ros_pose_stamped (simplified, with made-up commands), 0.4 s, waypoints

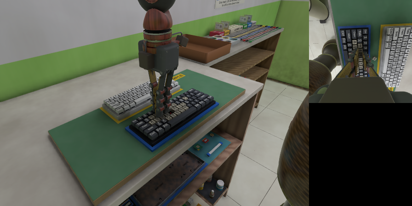R 409 362 70, 0 0 -100, 99 17 0, 14. Camera 45 595 364, 72 -43 -54, -53 -85 -3
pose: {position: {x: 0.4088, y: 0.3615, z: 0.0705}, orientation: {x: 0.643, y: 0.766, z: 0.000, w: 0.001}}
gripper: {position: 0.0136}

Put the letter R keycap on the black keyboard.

pose: {position: {x: 0.4089, y: 0.3612, z: 0.0694}, orientation: {x: 0.644, y: 0.765, z: 0.000, w: 0.001}}
gripper: {position: 0.0166}
